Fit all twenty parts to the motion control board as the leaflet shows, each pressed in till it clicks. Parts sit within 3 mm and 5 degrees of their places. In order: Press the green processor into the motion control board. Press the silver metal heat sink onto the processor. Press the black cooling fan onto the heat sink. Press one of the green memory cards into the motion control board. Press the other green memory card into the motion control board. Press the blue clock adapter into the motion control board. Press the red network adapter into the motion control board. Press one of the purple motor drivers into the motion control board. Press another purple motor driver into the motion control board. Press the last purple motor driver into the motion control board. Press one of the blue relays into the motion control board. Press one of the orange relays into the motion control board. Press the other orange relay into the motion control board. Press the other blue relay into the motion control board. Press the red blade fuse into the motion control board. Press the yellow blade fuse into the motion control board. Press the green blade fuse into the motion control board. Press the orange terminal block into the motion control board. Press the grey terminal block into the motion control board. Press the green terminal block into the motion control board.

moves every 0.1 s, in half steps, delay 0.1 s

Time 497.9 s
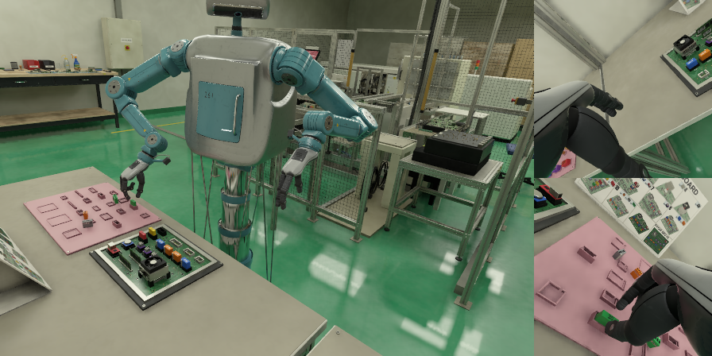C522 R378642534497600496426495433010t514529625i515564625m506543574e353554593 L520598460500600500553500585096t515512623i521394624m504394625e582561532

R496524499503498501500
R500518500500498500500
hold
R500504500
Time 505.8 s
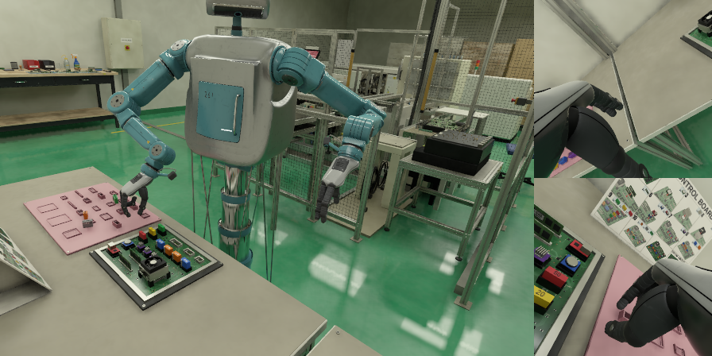C522 R391640499495600497420494441012t515528624i515566625m506543570e367564562 L545598444500600500553500585096t515512623i521394624m504394625e587553529

R401500525500518500500m500500502e464476539
R403500524500518500500m500500502e468476537
R403500524500518500500m500500502e472476536
R403502524500518500500m500500502e475478535
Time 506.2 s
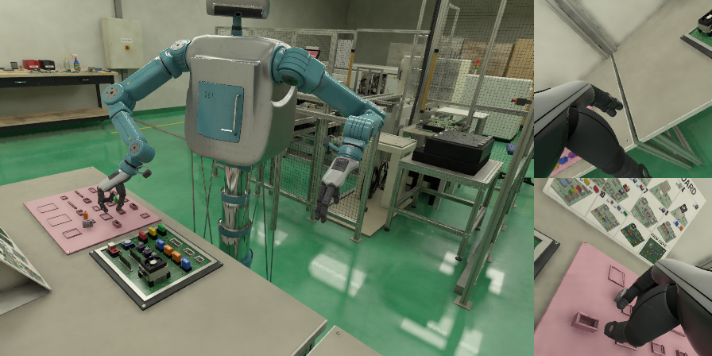C522 R370640504495600497413495452012t515528625i515566625m506543572e359559571 L545598444500600500553500585096t515512623i521394624m504394625e587553529

R403502524500516500500e480480529
R413506523500514500500e486484523
R426510519500514500500e492490515
R450518514500510500500
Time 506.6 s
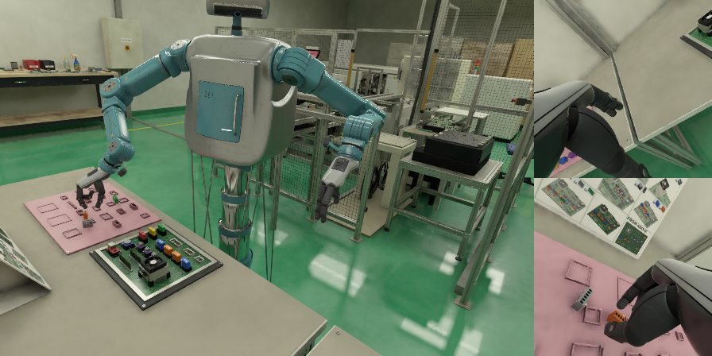C522 R350641509495600498407495462012t515528625i515566625m506543574e355554577 L544598444500600500553500585096t515512623i521394624m504394625e587553529

R471522507
R489516504501502502500
hold
hold
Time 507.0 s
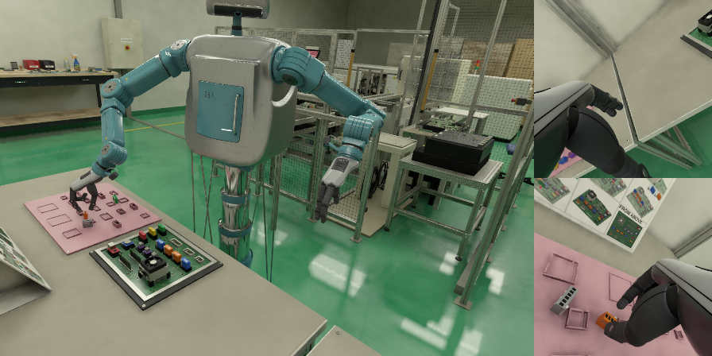C522 R344644511495600498406495466012t515528625i515566625m506543574e355555578 L545598444500600500553500585096t515512623i521394624m504394625e587553529

hold
R499512498
R497526499498500501500
R500526500
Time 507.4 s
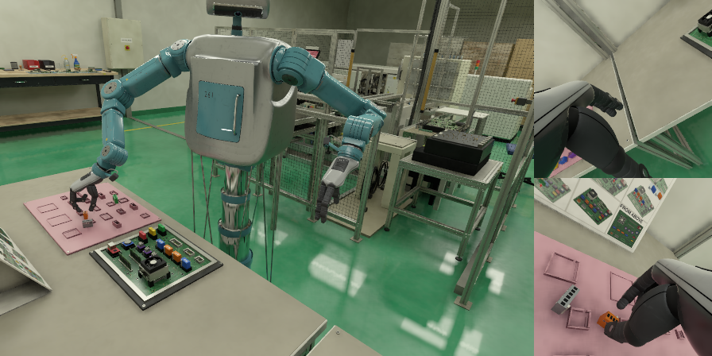C522 R344646510495600498406494466012t515528625i515566625m506543574e356555577 L545598444500600500553500585096t515512623i521394624m504394625e587552529

R501518502
R500510500
hold
hold
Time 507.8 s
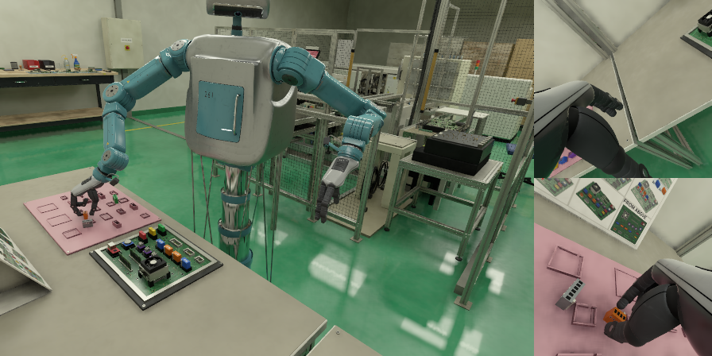C522 R344649510494600498406494466012t515528625i515566625m506543574e357558577 L545598444500600500553500585096t515512623i521394624m504394625e587552529

Rt500504500i500498501
Rt500506500i500496501
Rt500506500i500495500
Rt500506500i501493500
Rt500506500i501493500
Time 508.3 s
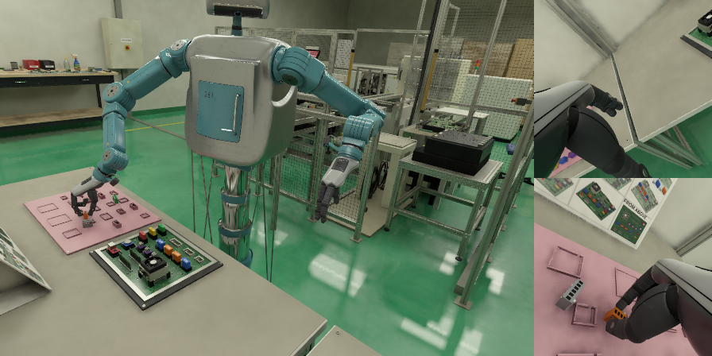C522 R344649510494600498406494466006t515533625i515563626m506543574e358558577 L545598444500600500553500585096t515512623i521394624m504394625e587552529

Rt500506500i501494500
Rt501504498i501495498
Rt501509496i501491496m500500498
Rt501513495i502487495m500500497
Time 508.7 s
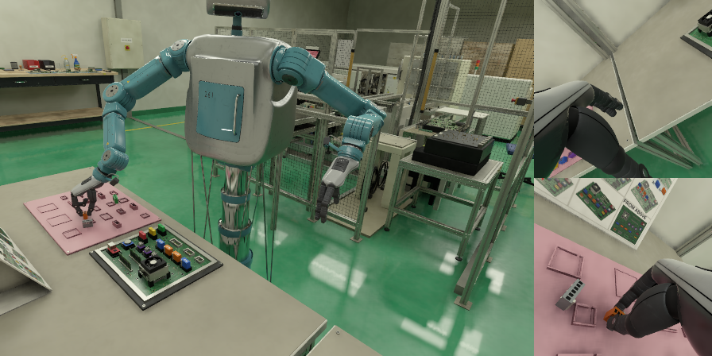C522 R344649510494600498406494466001t515535625i516559627m506543574e357558577 L545598444500600500553500585096t515512623i521394624m504394625e587552529

Rt501514495i502487495m500500497
Rm500500497
Rm500500497
Rt502513496m500500497
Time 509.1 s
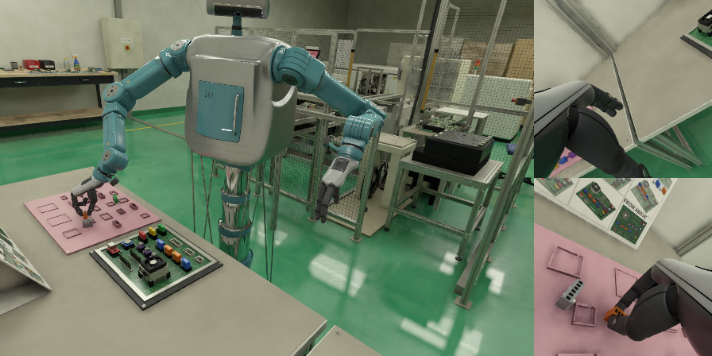C522 R344649510494600498406494466000t515536624i516558625m506544570e358558577 L545598444500600500553500585096t515512623i521394624m504394625e587552529

hold
Rm500500497
R500498500
R500492500
R500484500m500500497
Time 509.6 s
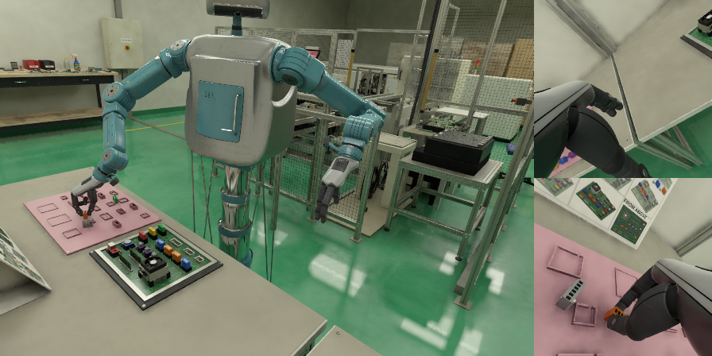C522 R344649510494600498406494466000t515536624i516558625m507544567e357558577 L545598444500600500553500585096t515512623i521394624m504394625e587552529

R500474500
R500462500
R500450500m500501498e480472510
R500444500e478468511
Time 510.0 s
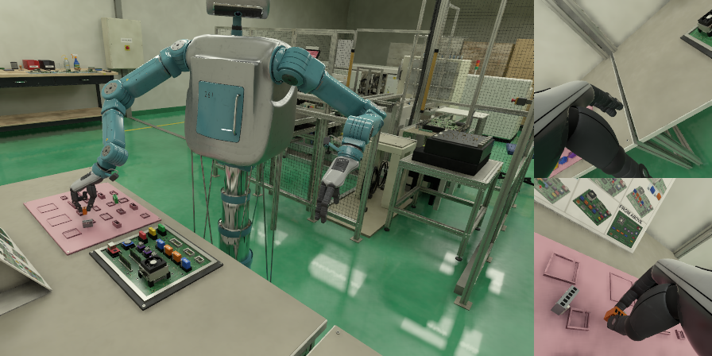C522 R344644510494600497406494466000t515536624i516558625m507544564e355555578 L545598444500600500553500585096t515512623i521394624m504394625e587552529

R500448500
R500460500
R500480500
hold
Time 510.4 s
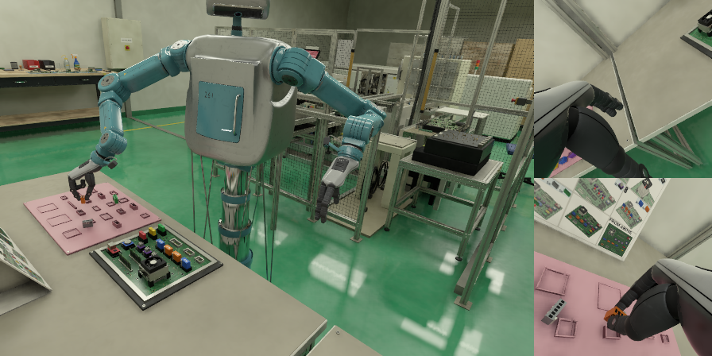C522 R344633510494600497406494466000t515536624i516558625m507545562e352550581 L545598444500600500553500585096t515512623i521394624m504394625e587553529

R500500500
hold
B500501501
B502505509
B505514525
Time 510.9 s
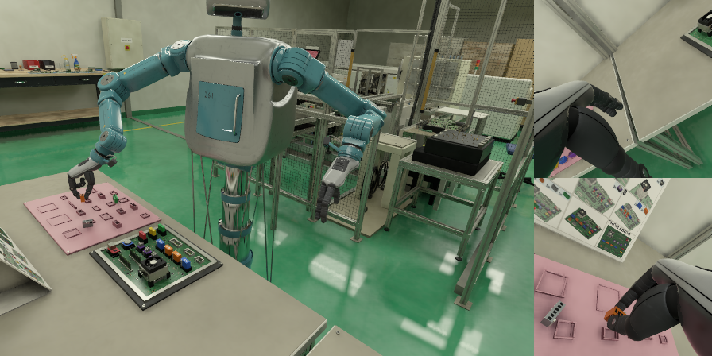C522 R345632510494600498406494466000t515536624i516558625m507545562e352549581 L545598445500600500552500585096t515512623i521394624m504394625e588553529

B508524541
B510532554
B511536562
B512537564
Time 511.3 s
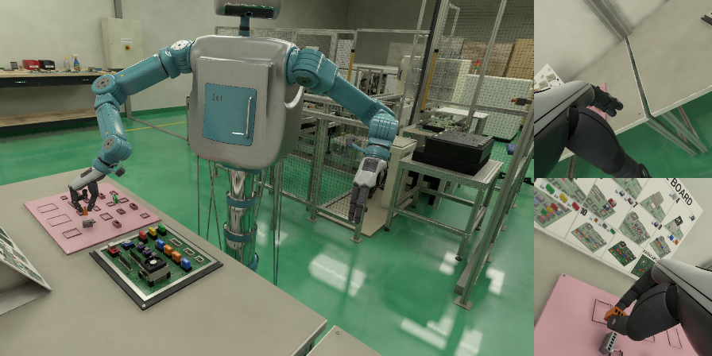C522 R358632488495600497411494455000t515536624i516558625m507545562e357549559 L564598446500600500542500591096t515512623i521394624m504394625e597553535

B511535561
B509531553
B507523541
B505514525
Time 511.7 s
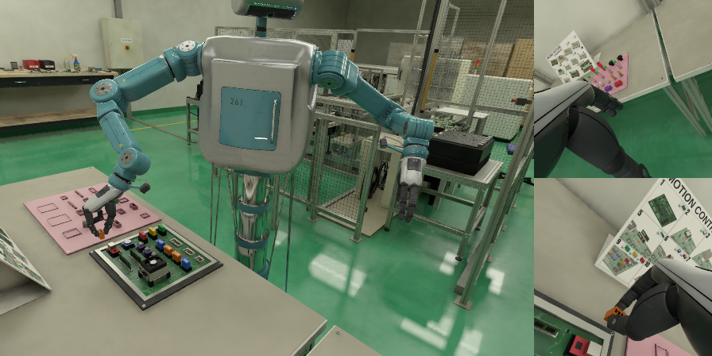C522 R386632455495600496421494439000t515536624i516558625m507545562e371549525 L596598453500600500525500597096t515512623i521394624m504394625e612553547

hold
hold
hold
hold
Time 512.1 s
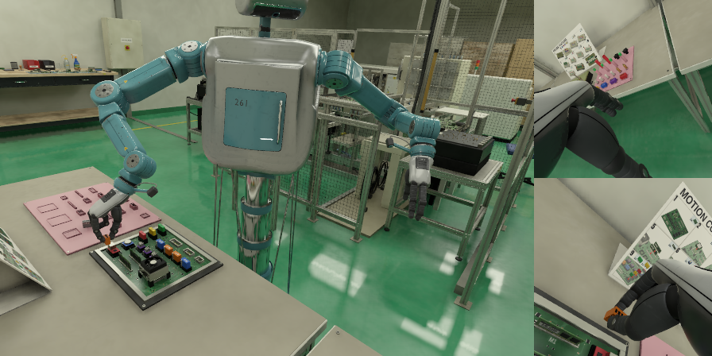C522 R392632449496600496423494436000t515536624i516558625m507545562e375549518 L603598455500600500521500598096t515512623i521394624m504394625e615553550

hold
hold
hold
R520502502
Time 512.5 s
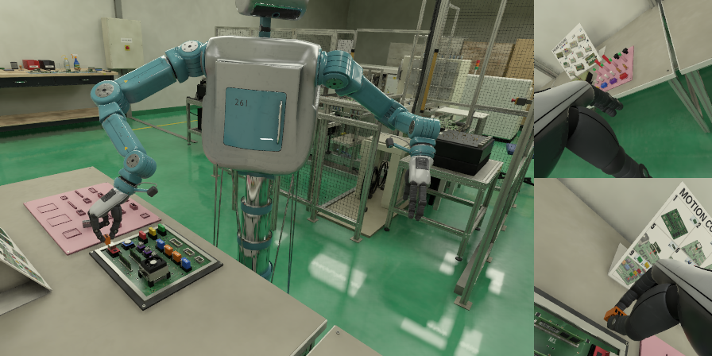C522 R393632449496600496423494436000t515536624i516558625m507545562e375549518 L603598455500600500521500598096t515512623i521394624m504394625e615553550

R545502505500498500500
R571502507500496500500
R587504508500496500500
R593506510500496500500e538528469
